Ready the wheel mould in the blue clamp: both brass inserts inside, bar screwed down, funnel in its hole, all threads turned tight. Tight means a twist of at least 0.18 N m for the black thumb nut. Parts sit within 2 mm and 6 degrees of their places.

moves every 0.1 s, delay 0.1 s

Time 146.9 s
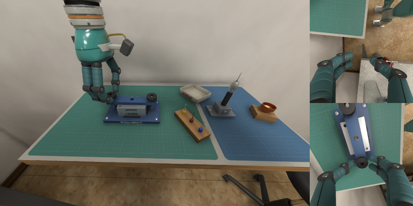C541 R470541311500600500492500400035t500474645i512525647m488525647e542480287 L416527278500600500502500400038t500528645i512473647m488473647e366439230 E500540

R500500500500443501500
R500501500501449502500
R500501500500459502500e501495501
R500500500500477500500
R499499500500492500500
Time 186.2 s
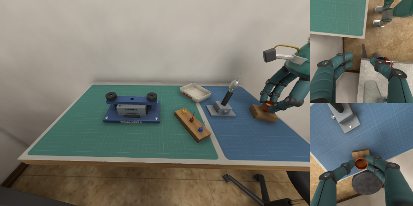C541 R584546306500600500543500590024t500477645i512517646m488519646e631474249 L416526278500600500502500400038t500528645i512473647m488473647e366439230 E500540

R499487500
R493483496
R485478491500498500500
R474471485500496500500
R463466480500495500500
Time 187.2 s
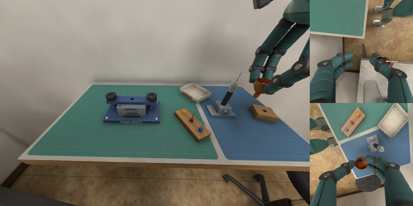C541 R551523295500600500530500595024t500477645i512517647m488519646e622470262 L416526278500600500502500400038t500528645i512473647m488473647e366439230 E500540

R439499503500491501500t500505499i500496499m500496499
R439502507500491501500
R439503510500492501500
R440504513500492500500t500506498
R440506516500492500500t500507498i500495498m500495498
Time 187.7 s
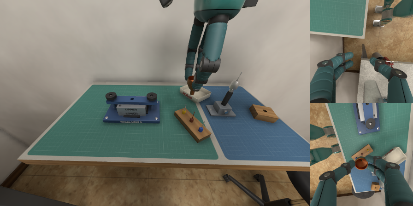C541 R518523299500600500514500599024t500477645i512517647m488519647e594476283 L416526278500600500502500400038t500528645i512473647m488473647e366439230 E500540

R442507519500493501500t500508497i500494498m500494498e444498515
R445508519500494501500
R452511517501495501500
R463513513501497501500
R477514509
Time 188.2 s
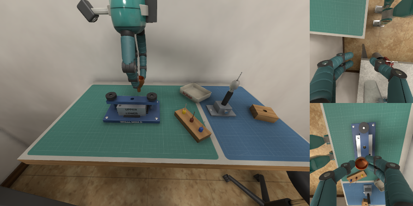C541 R487529309501600500502500600023t500478645i512517646m488519646e559476290 L416526278500600500502500400038t500528645i512473647m488473647e366439230 E500540

R490514505
R497509501t500506498m500495498
R500503500t500505499i500496499m500496499
hold
hold
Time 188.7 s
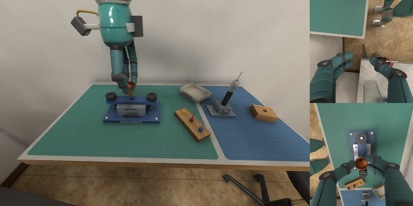C541 R484533310500600500502500600024t500477645i512517647m488519646e557478290 L416526278500600500502500400038t500528645i512473647m488473647e366439230 E500540

hold
R501500501
R501501503
R501501503
R501502502
R501502501
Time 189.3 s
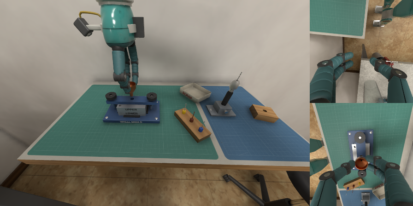C541 R484533311500600500502500600024t500478645i512517647m488519646e557479290 L416526278500600500502500400038t500528645i512473647m488473647e366439230 E500540

R500504500
R500505500
R500505499
R500504500
R500505500
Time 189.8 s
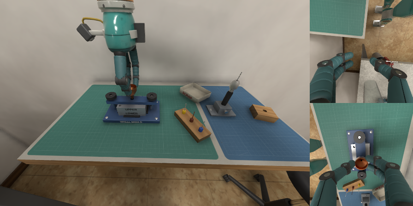C541 R484536311500600500502500600024t500478645i512517647m488519646e557480290 L416526278500600500502500400038t500528645i512473647m488473647e366439230 E500540

R500505500
R500505500
R500505500
R500505500
R500504500
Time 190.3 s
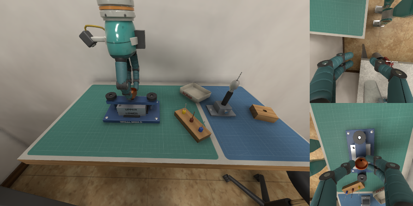C541 R484538311500600500502500600024t500478645i512517647m488519646e557481289 L416526278500600500502500400038t500528645i512473647m488473647e366439230 E500540

R500505500
hold
hold
R500501501t500506498
hold
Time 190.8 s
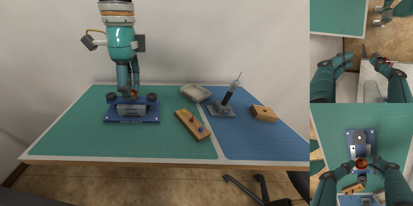C541 R484540311500600500502500600024t500477645i512517647m488519646e557482289 L416526278500600500502500400038t500528645i512473647m488473647e366439230 E500540

hold
Rt500503499i500498499m500498499
R500500500t500500501i500499500m500499500
R500499500t500498500i500502500m500502500
R500497500t500497500i500503500m500503500
R500495500t500497500i500505500m500505500
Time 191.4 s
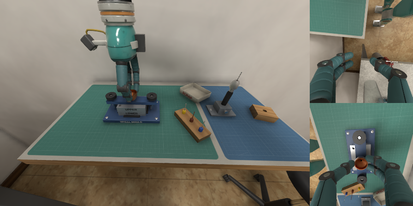C541 R484539311500600500502500600027t500475646i512518647m488520646e557482289 L416526278500600500502500400038t500528645i512473647m488473647e366439230 E500540

R500493500t500493500i500511500m500509500
R500492500t500485500i500518500m500516500
R501490500t500488500m500514500
R503484497m500510500
R506478493
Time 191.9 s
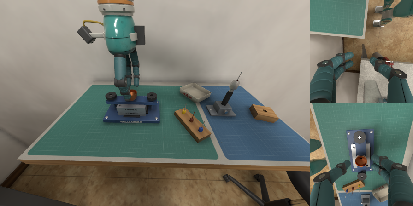C541 R485535311500600500502500600056t500462645i512535647m488535647e558479290 L416526278500600500502500400038t500528645i512473647m488473647e366439230 E500540

R514472486e517485503
R521470480
R522472479
R519478481e520485500
R514484486e515483500
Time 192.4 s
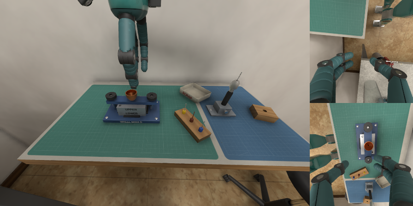C541 R494520302499600501502499600060t500461645i512537647m488538647e569472291 L416526278500600500502500400038t500528645i512473647m488473647e366439230 E500540

R509490491e510486500
R504496495
hold
hold
hold
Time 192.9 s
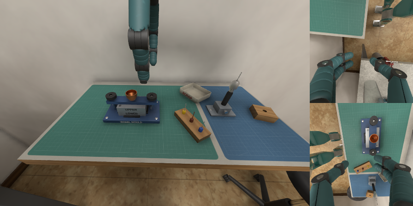C541 R497516298499600500502500600060t500461645i512537647m488538647e571468291 L416526278500600500502500400038t500528645i512473647m488473647e366439230 E500540

hold
hold
hold
hold
hold
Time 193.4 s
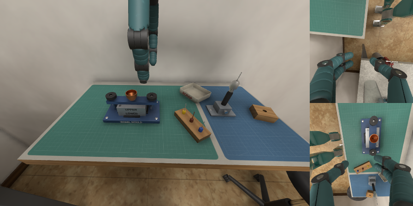C541 R497516298500600500502500600060t500461645i512537647m488538647e571468291 L416526278500600500502500400038t500528645i512473647m488473647e366439230 E500540

hold
hold
hold
hold
hold
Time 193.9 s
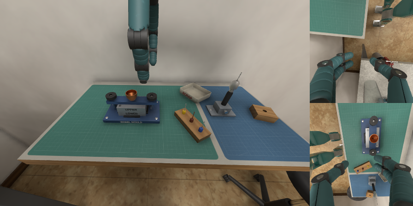C541 R497516298500600500502500600060t500461645i512537647m488538647e571468291 L416526278500600500502500400038t500528645i512473647m488473647e366439230 E500540

done
